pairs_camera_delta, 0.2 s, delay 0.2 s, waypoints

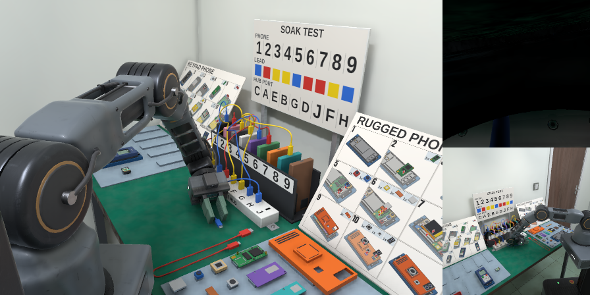R -11 163 850, 30 78 -55, 94 -14 32, 23. Base. Camera 1307, 0 -92 -39

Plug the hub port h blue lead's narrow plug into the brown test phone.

position x=+0 y=+3 z=+2 rotation rx=+0.3 ry=+0.6 rz=+0.4 grip=-23 | base forward=+0 left=+0 turn_left=+0.0
